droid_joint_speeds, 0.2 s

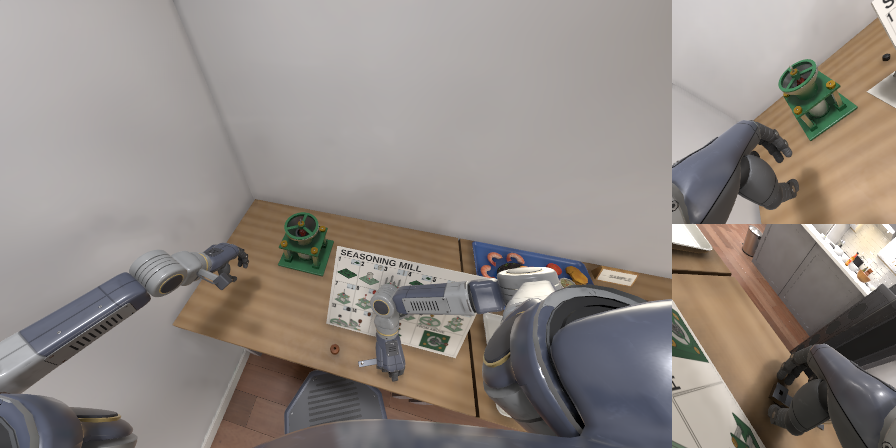R joints 55 48 -138 85 75 -72 -130, 177 -193 15, 0 0 -100, -100 0 0, 36, tips 15 22 124, 23 72 125, 6 72 125, -10 40 66, -22 39 60. L joints 75 70 -112 109 50 -42 23, 444 219 221, 0 -1 -100, -90 43 -1, 30, tips 15 -24 124, 24 -69 126, 6 -70 125, -10 -40 66, -21 -39 59. Torso joints 821. Base. Camera 107 -12 816, 61 -10 -79, -17 -99 0

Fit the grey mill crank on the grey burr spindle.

[0.00, 0.00, 0.00, 0.00, 0.00, 0.00, 0.00, 0.68, 0.002, 0.022, -0.001, -0.002, -0.020, 0.000, 0.000, -0.020, 0.002, 0.000, 0.000, 0.000, 0.000, 0.000, 0.000, 0.00, 0.00, 0.00, 0.00, 0.00, 0.00, 0.00, 0.68, 0.000, 0.000, 0.000, 0.000, 0.000, 0.000, 0.000, 0.000, 0.000, 0.000, 0.000, 0.000, 0.000, 0.000, 0.000, 0.000, 0.000, 0.000, 0.00]
